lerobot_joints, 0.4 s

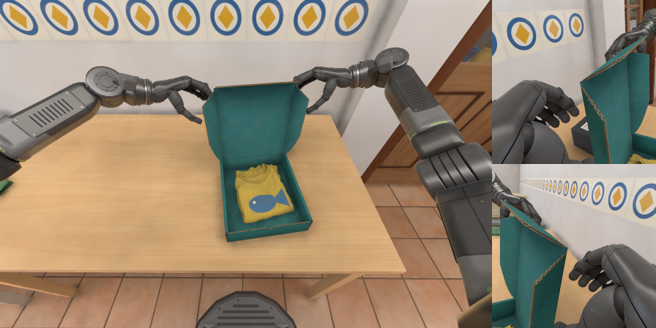R joints 78 31 -47 47 121 -80 -37, 610 -162 272, -21 62 -75, 57 71 42, 55, tips 15 12 124, 21 82 125, 4 82 125, -13 82 121, -27 85 109. L joints 83 51 -75 88 126 -38 -13, 566 115 271, -2 -66 -75, -75 51 -42, 55, tips 15 -12 124, 21 -82 126, 4 -82 125, -13 -82 122, -27 -84 110. Torso joints 285. Base. Head 0 46. Camera 98 0 573, 66 0 -75, 0 -100 0
{"right_j1.pos": 77.7, "right_j2.pos": 31.0, "right_j3.pos": -47.3, "right_j4.pos": 47.1, "right_j5.pos": 121.4, "right_j6.pos": -79.6, "right_j7.pos": -37.4, "right_grip.pos": 57, "right_thumb_x.pos": 15.1, "right_thumb_y.pos": 12.2, "right_thumb_z.pos": 124.3, "right_index_x.pos": 21.2, "right_index_y.pos": 81.8, "right_index_z.pos": 125.0, "right_middle_x.pos": 3.6, "right_middle_y.pos": 81.7, "right_middle_z.pos": 125.0, "right_ring_x.pos": -12.8, "right_ring_y.pos": 82.1, "right_ring_z.pos": 121.3, "right_little_x.pos": -27.4, "right_little_y.pos": 84.6, "right_little_z.pos": 109.4, "left_j1.pos": 83.3, "left_j2.pos": 50.7, "left_j3.pos": -75.3, "left_j4.pos": 87.8, "left_j5.pos": 126.4, "left_j6.pos": -37.6, "left_j7.pos": -13.5, "left_grip.pos": 58, "left_thumb_x.pos": 15.1, "left_thumb_y.pos": -11.6, "left_thumb_z.pos": 124.3, "left_index_x.pos": 21.3, "left_index_y.pos": -82.0, "left_index_z.pos": 125.5, "left_middle_x.pos": 4.1, "left_middle_y.pos": -81.8, "left_middle_z.pos": 125.4, "left_ring_x.pos": -12.9, "left_ring_y.pos": -82.4, "left_ring_z.pos": 121.7, "left_little_x.pos": -27.2, "left_little_y.pos": -83.9, "left_little_z.pos": 109.6, "t1.pos": 284.8, "forward.pos": 0.0, "left.pos": 0.0, "turn_left.pos": 0.0, "pan.pos": 0.0, "tilt.pos": 45.7}

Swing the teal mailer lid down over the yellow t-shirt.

{"right_j1.pos": 72.5, "right_j2.pos": 36.7, "right_j3.pos": -46.8, "right_j4.pos": 62.3, "right_j5.pos": 122.6, "right_j6.pos": -72.3, "right_j7.pos": -35.2, "right_grip.pos": 57, "right_thumb_x.pos": 15.2, "right_thumb_y.pos": 12.0, "right_thumb_z.pos": 124.3, "right_index_x.pos": 20.9, "right_index_y.pos": 81.6, "right_index_z.pos": 125.0, "right_middle_x.pos": 3.6, "right_middle_y.pos": 81.7, "right_middle_z.pos": 125.0, "right_ring_x.pos": -12.8, "right_ring_y.pos": 82.3, "right_ring_z.pos": 121.3, "right_little_x.pos": -27.3, "right_little_y.pos": 84.3, "right_little_z.pos": 109.4, "left_j1.pos": 84.4, "left_j2.pos": 53.3, "left_j3.pos": -78.4, "left_j4.pos": 96.0, "left_j5.pos": 122.2, "left_j6.pos": -30.2, "left_j7.pos": -11.7, "left_grip.pos": 58, "left_thumb_x.pos": 15.2, "left_thumb_y.pos": -12.2, "left_thumb_z.pos": 124.3, "left_index_x.pos": 21.2, "left_index_y.pos": -82.2, "left_index_z.pos": 125.5, "left_middle_x.pos": 4.1, "left_middle_y.pos": -81.6, "left_middle_z.pos": 125.3, "left_ring_x.pos": -12.8, "left_ring_y.pos": -82.2, "left_ring_z.pos": 121.7, "left_little_x.pos": -27.2, "left_little_y.pos": -83.8, "left_little_z.pos": 109.5, "t1.pos": 284.9, "forward.pos": 0.0, "left.pos": 0.1, "turn_left.pos": 0.0, "pan.pos": 0.0, "tilt.pos": 45.7}
